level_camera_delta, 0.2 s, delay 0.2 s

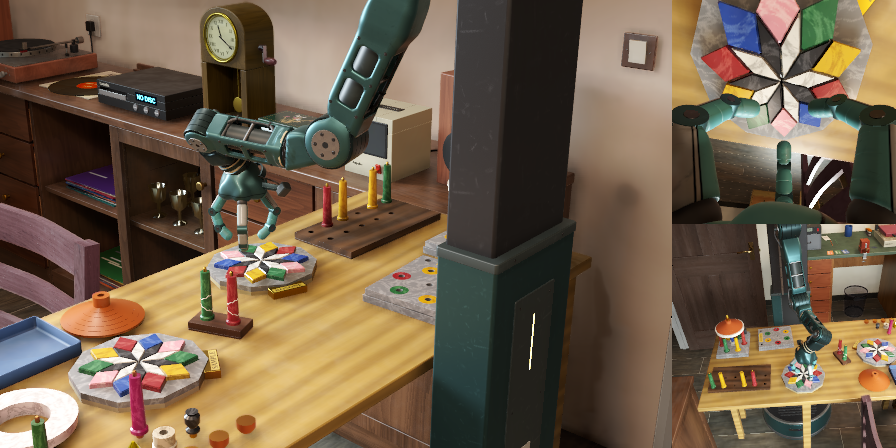R -178 713 1721, 0 100 0, -84 0 -54, 59, tips 0 -38 143, 33 19 144, -33 19 144. Base. Camera 1615, 0 37 93, 100 0 0

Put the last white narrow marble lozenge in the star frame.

R512455518500478500502t500499501i501501501m499501501 B500500500
